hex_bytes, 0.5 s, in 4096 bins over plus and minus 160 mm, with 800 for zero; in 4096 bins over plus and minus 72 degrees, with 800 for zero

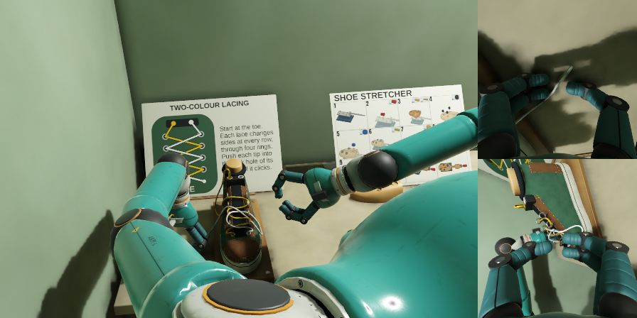R 69 474 747, -79 50 35, 45 87 -21, 13, tips 0 -16 130, 12 15 130, -12 14 130. L -166 614 754, 0 100 0, -96 0 28, 23, tips 0 21 129, 12 -20 130, -12 -20 130. Base. Camera 613, -2 44 90, 100 5 0

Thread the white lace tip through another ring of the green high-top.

800800800800800800E57800800800800800800800800800800800800800800800E7F8007D280A80085280B80085980B800800800
